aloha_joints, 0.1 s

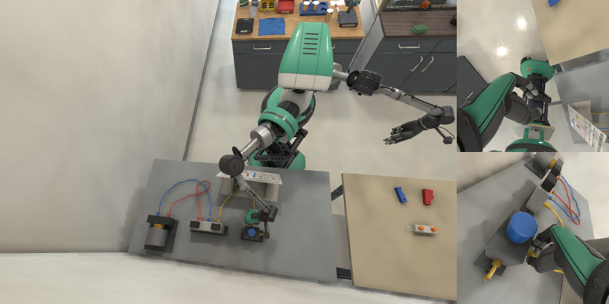R joints 56 108 -94 106 70 -78 159, 155 -622 56, 11 -4 -99, -87 -49 -7, 7, tips 14 36 124, 19 60 125, 3 57 124, -10 40 63, -21 40 57. L joints 125 -23 148 53 -129 -107 41, 493 64 347, -66 -63 -41, -19 -39 90, 29, tips 15 -25 125, 24 -69 126, 7 -69 126, -10 -40 66, -21 -39 59. Torso joints 356. Base. Camera 248 -738 1355, -33 28 -90, 80 60 -11
[2.175, -0.396, 2.580, 0.922, -2.244, -1.867, 0.712, 0.30, 0.015, -0.025, 0.125, 0.024, -0.069, 0.126, 0.007, -0.069, 0.126, -0.010, -0.040, 0.066, -0.021, -0.039, 0.059, 0.979, 1.890, -1.642, 1.851, 1.216, -1.359, 2.772, 0.08, 0.014, 0.036, 0.124, 0.019, 0.060, 0.125, 0.003, 0.057, 0.124, -0.010, 0.040, 0.063, -0.021, 0.040, 0.057, 0.356, 0.000, 0.000, 0.000]

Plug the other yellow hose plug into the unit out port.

[2.177, -0.397, 2.580, 0.924, -2.244, -1.867, 0.711, 0.30, 0.015, -0.025, 0.125, 0.024, -0.069, 0.126, 0.007, -0.069, 0.126, -0.010, -0.040, 0.065, -0.021, -0.039, 0.059, 0.978, 1.891, -1.645, 1.852, 1.217, -1.359, 2.772, 0.00, 0.021, 0.077, 0.100, 0.020, 0.036, 0.115, 0.005, 0.038, 0.113, -0.010, 0.040, 0.061, -0.021, 0.040, 0.055, 0.356, 0.000, 0.000, 0.000]
